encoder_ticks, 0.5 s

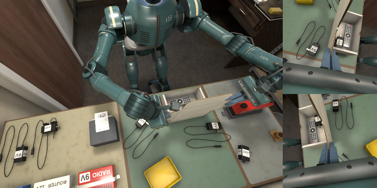R joints 87 24 -57 63 -80 93 -46, 580 -85 166, 2 58 -81, 100 -4 0, 3. L joints 85 31 -49 57 -83 103 -59, 587 189 164, 1 -58 -81, -100 -1 0, 3. Torso joints 254. Base. Camera 706 -229 679, -43 11 -90, 24 97 1
3040,2325,1397,2766,1142,3109,1519,3,3013,2397,1492,2697,1108,3220,1377,3,254,0,0,2048

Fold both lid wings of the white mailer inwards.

3020,2406,1378,2984,1056,3006,1830,3,2951,2496,1506,2938,1069,3103,1665,3,254,0,0,2048
